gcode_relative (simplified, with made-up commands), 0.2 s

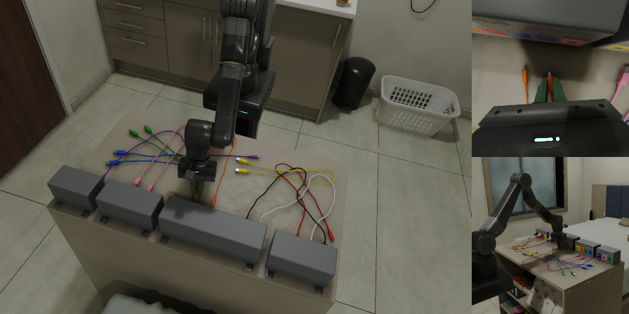R 650 43 879, 17 4 -98, 21 -98 0, 10. Base. Camera 1232 287 1739, -66 -15 -74, -30 95 7

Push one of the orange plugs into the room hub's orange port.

G91 G1 X4.8 Y20.5 Z18.8 A0.0 B0.0 C-2.5 S0.3
